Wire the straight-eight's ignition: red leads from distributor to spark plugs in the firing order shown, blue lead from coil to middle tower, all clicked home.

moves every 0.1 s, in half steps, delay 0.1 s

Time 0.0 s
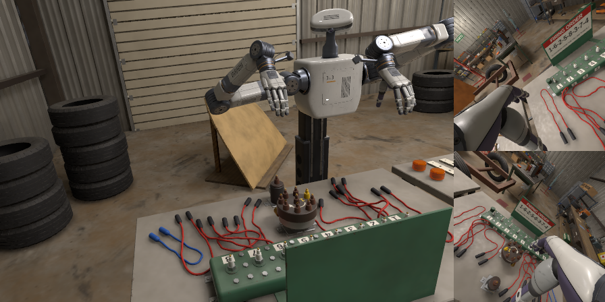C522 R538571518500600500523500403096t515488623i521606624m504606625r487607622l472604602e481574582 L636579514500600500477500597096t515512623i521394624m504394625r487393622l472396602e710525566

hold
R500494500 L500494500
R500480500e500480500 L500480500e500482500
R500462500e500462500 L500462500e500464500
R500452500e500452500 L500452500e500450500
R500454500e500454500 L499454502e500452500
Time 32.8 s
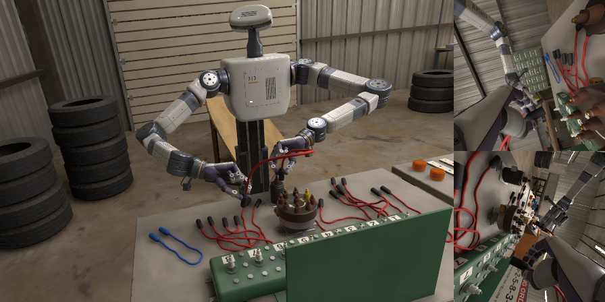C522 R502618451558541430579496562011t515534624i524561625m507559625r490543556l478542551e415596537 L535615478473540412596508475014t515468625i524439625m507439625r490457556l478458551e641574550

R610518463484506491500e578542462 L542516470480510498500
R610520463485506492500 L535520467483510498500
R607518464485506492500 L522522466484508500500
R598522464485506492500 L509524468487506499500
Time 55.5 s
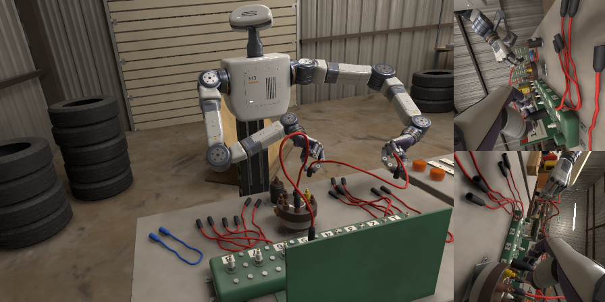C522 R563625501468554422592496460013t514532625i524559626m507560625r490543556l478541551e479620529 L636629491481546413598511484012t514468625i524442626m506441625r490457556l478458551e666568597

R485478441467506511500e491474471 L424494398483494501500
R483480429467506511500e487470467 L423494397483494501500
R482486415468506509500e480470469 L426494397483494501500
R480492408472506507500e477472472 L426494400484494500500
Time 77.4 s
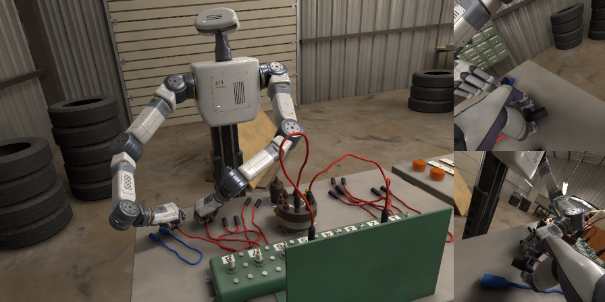C522 R438656474520592535580464549014t515531624i524560625m506559625r490543556l478542551e394597516 L464666492494597525600505502014t515469624i524441625m506440625r490460564l479461558e549602531

Lt502483495i498509497m499508497r500500497l501499497
Lr500500497
Ll500500498
Li499510497r500500497l500500498
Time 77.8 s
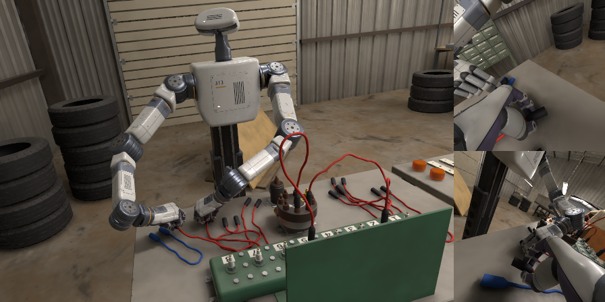C522 R438656474520592535580464549014t515531624i524560625m506559625r490543556l478542551e394597516 L464666492494597525600505502013t515469624i523441625m506441625r490460561l479460555e549602531

hold
Lt501484495r500499497l500499498
hold
hold
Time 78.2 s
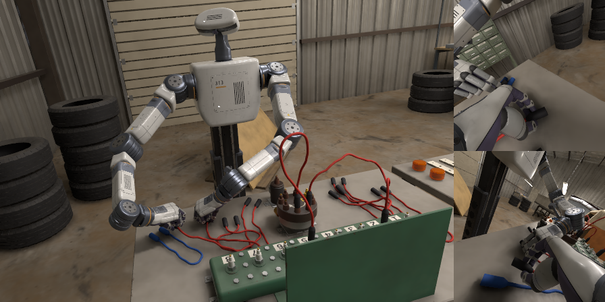C522 R438656474520592535580464549014t515531624i524560625m506559625r490543556l478542551e394597516 L464666492494597525600505502013t515469624i524441626m506441625r490459558l479459553e549602531

R502488510494500498500t501515496i498492498m500493497 L506492508496500499500t502477492i497512496m500510496r499499498l500499498
R504474520488502495500t501516495m500492496 L514480518490498499500t503476491i497513495m500511495
R507454538481506491500t501517495i498491497 L523462534483498498500t503479493i498511496m500509496r500499499
R510440549472508489500t502518494m499491496 L533450548477496499500t502483495i498509497m499508497r500498499
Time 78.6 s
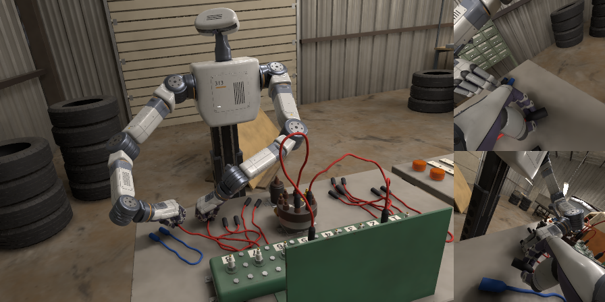C522 R439654476521593530580465550014t515531624i523559625m507559625r490543556l478542551e390596518 L466664493495598521600505502012t514469624i524441626m507441625r490458556l478458551e553602531

R520440547465508485500t502521493i498489496m499490495e412458566 L543444554473496497500t502482494i498510497
R529450534462508483500t502523492i498488496m499489495 L554444550469496496500t503479493i498511496m499510496
R538464517462508483500t503524491 L570446535466496496500t503476491i498513495m499511495
R542474507462510483500 L586454520463496497500t504475490
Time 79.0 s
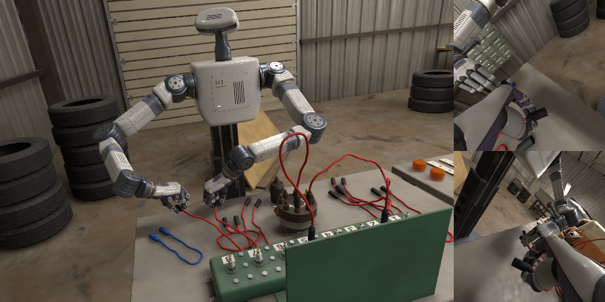C522 R444643483530595507579470553013t515531624i523559625m506559625r490543556l478542551e375589530 L475653502496600501600504504013t514469624i524441626m506441625r490457556l478458551e572598533

R544478501461510484500t502521493i499489496m499490495 L597458511463496497500
R544480501461510484500t502517495i499490497m499491496 L600460508463496497500
R544482501461508484500t502516495i498491497 L600460508463496497500
R544484499461508484500t502518495 L600462505461494495500
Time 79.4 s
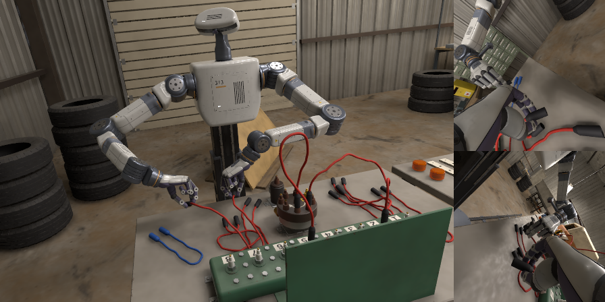C522 R452639482539590481580477555013t515531624i524559626m506559625r490543556l478542551e369586537 L493645503498597477600504506012t514468624i524441626m505441625r490457556l478458551e593593540

R545484500462510483500t502517495 L601464506461494495500
R545482497462510483500e486492519 L600464505463494494500
R547484498461510484500t502518494 L601464506461496495500t504479493i498512495m500510495
R548484497461508484500t502517494m500492496 L598464507461496495500t503482494i498510496m500509496
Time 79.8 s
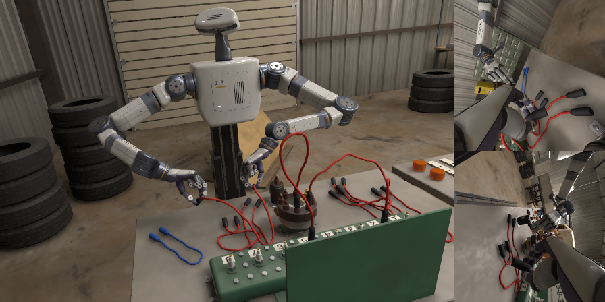C522 R461635481545578457582483555013t515531624i523559626m506559625r490543556l478542551e366585542 L513637502501588453600503509012t514468624i524441626m505441625r490457556l478458551e610590555

R551486494461508484500 L601466506461494495500t503483495m500508496
R555484489459508483500 L600466505461494495500
R561482482459510483500 L601466504461494495500
R568484474461510484500 L599464499461496495500
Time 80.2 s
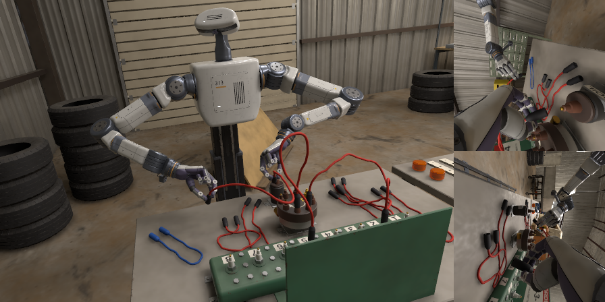C522 R471632478549559436583489554013t515531624i523559626m506559625r490543556l478542551e366588544 L532630502505573432599504511013t514469624i524442625m506441625r490457556l478458551e623585574

R580484458465510485500 L594464490461494495500
R590484443467508487500 L588464473461494495500
R596484430472506489500e577560446 L572466449463494497500
R597486423477504490500t502519494i499490496m500491496e587554441 L556470424464496495500
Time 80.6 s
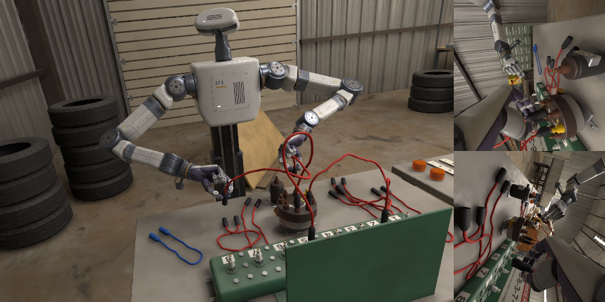C522 R489627467549535420586495551013t515531624i523559626m506559625r490543556l478542551e378602538 L551621497509551414599505514013t514469624i524442625m506441625r490457556l478458551e629579595

R596484419480504493500t503522492i499489495m500489495e593548440 L537484413466496496500
R593488422480504493500t503524491i498488495m499488494e599546448 L523500414470496498500
R592486423481506491500 L512518428473496497500t505480493
R589486429483504493500 L508526443474496499500t505478492i498510496m500509496
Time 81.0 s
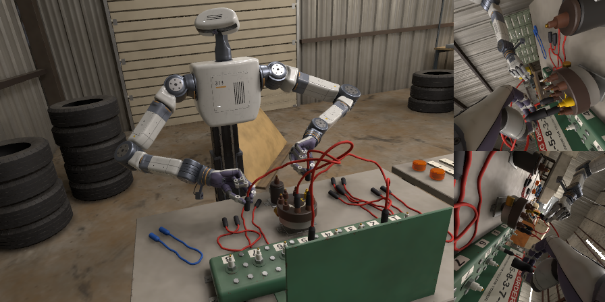C522 R504624453548523416587497549013t514531624i524559625m506559625r490543556l478542551e391609529 L556619482512535407599507515013t514469624i524442625m506441625r490457556l478458551e627586593

R569488443487504494500 L506530460479496497500t505476491i497512496m500510495
R547492462490502496500 L505526473483496498500t504478492i497511496
R522498482 L502514486t504483495i498509497m500508497
Rt503517494i499491497m501492496 Li499510496
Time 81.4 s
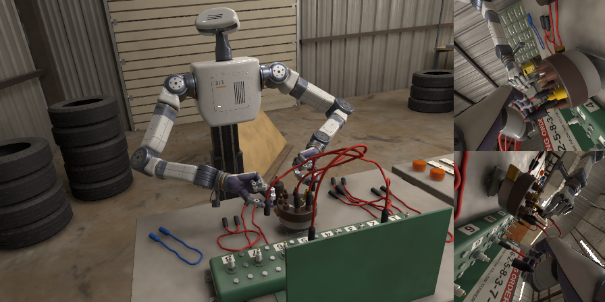C522 R517622442547514413588498547013t514531624i523559625m505559625r490543556l478542551e408614523 L557624474514522403598507516012t515469624i523441626m506441625r490457556l478458551e619600592

R498500499t503516495 L500498500t503483494
Lt503482494
Rt502517495
hold
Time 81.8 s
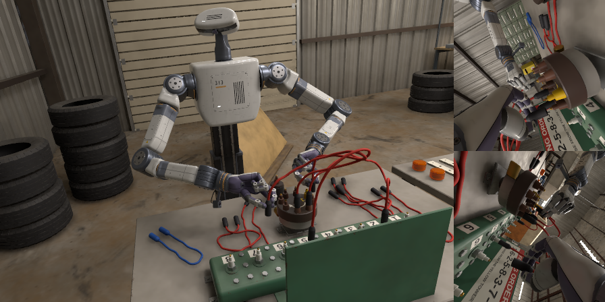C522 R517622442547514413588498547013t515531624i524559625m507559625r490543556l478542551e409615522 L557624474514521403598507516013t515469624i524442625m506441625r490457556l478458551e618602593

hold
R505502488501500498500 L500500500497500500500
R517504472501502496500 L500502500496500502500
R531508447504502493500 L500506500493500502500
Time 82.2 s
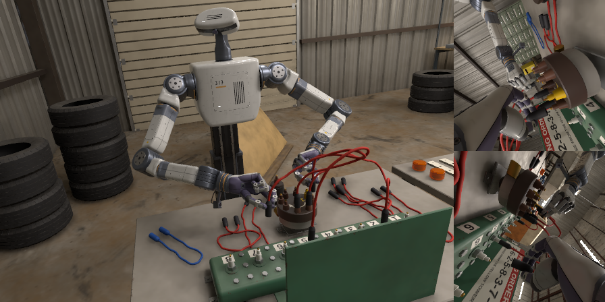C522 R517622441547514413588498547013t514531624i524558625m507559625r490543556l478542551e410615522 L557624474514521403598508516013t515469624i524442625m506441625r490457556l478458551e618603593

R541512432505502491500 L500506500490498502500
R540520431507502492500 L500510500490498502500
R533530444505502494500t503519494m499491496 L500510500492498503500
R518538468t504521493i498490497m499490496 L500510500
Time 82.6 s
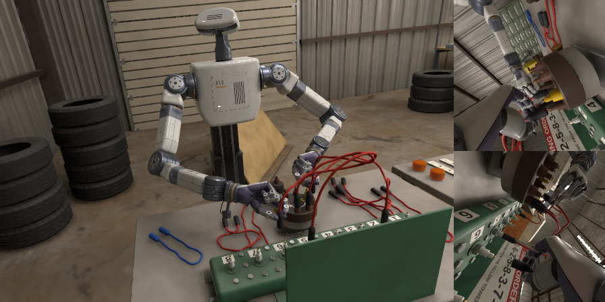C522 R524625429547515413588492546013t514531624i524558625m507559625r490543556l478542551e425618520 L557625474515516402598510516013t515469624i524442625m506441625r490457556l478458551e613608596

R508544488t504524491i498489496m499489495 L499508502497500500500
R501540498500500500500t503517494i498492497m499492496 L500508500
R500532500 L500510500
R498524499e507504504 L500510500
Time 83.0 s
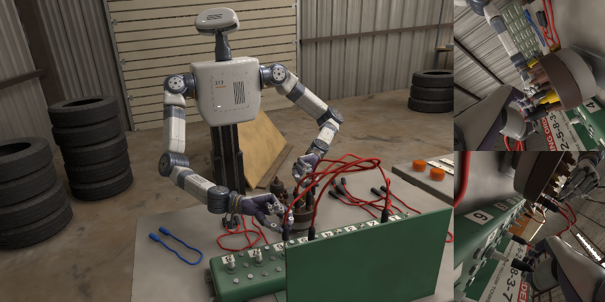C522 R526632426547515413588490546013t515531624i524559625m507559625r490543556l478542551e434620521 L557627474514514402598511516013t515469624i524442625m506441625r490457556l478458551e611612597

R500520500 L500508500
R500516500 L500506500
R500510500 L500506500
hold
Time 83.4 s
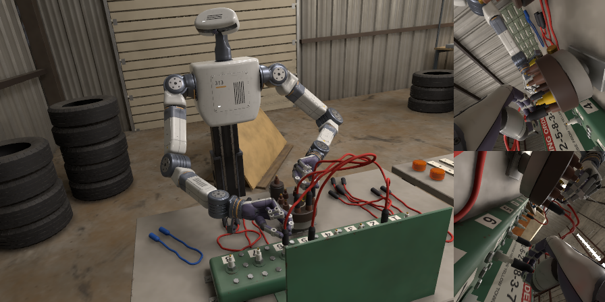C522 R526636426547515413588490546013t515531624i524559625m506559625r490543556l478542551e436621522 L557628474514514402598511516013t515469624i524442625m506441625r490457556l478458551e610613598

R500504500
Lt504480493m499510495
Lt504477492i497511496m499511494
Rt505520494i498490497m499490496 Lt505475491i497513496m499512494
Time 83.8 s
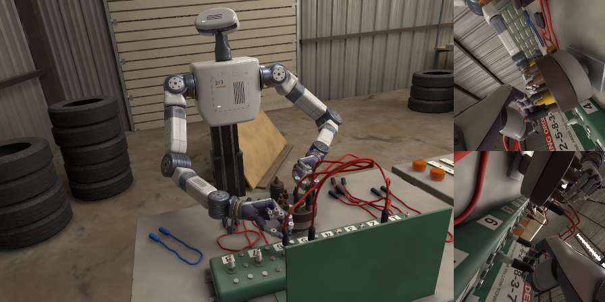C522 R526636426547515413588490546013t514531624i524559625m506559625r490543556l478542551e436621522 L557629474514514402598511516013t514469624i524442625m506441625r490457556l478458551e610613598

Rt505521493
R498504499t506532486i497484493m499485492 Lt507464483i497518492m499517491r500500501
R500508497t508542477i496478489m499479488 L501506498t508457476i496522489m499520488
R498512496t508542477 L503512497t508455475i495524488m499522487
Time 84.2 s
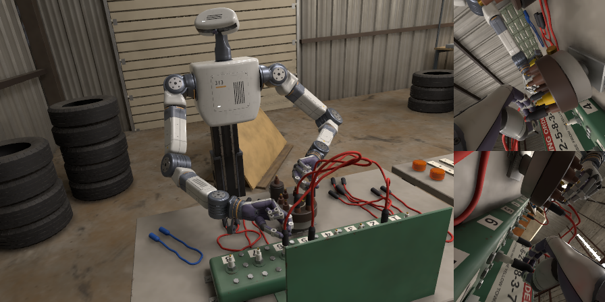C522 R526636426547515413588490546012t514532624i523558625m506559625r490543556l478542551e436621522 L557629474514514402598511516012t514468624i524442625m505442625r490457556l478458551e610613598

R498518496502500501500t508543476i495477489m499478488 L505516497502500501500
R497524495 L507522495504500501500r500500499
R495530490503502503500 L508526494
R494534489 L509528492504498498500
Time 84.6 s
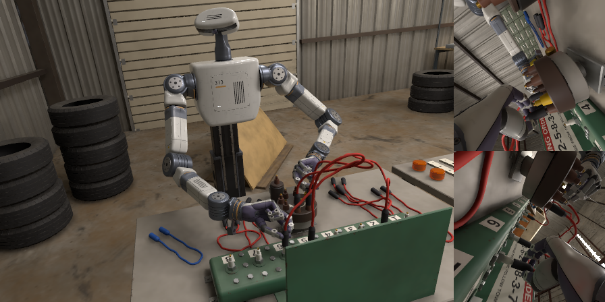C522 R526638426547514413588490546011t513533623i526558625m505559625r490543556l478542551e438621523 L557630474514514402598511515011t514468624i523442625m506441625r490457556l478458551e609613598

R492538488503502505500 L509532492
R492542488t511542476m499476486 L512536492506496500500
R492544485t509542477i493478490m500477488 L514538491
R492544485506502505500e509506505 L514538491508498499500
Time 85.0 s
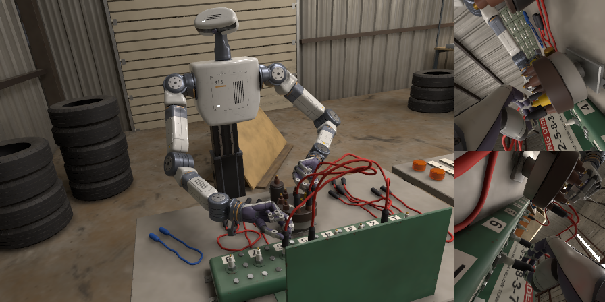C522 R526639426547515413588490546011t513533623i526558625m506560625r490543556l478542551e439621522 L558631474514513402598511516011t513467624i523441626m505441625r490457556l478458551e608614598

L512532489
Lt508457476m499523488
hold
hold
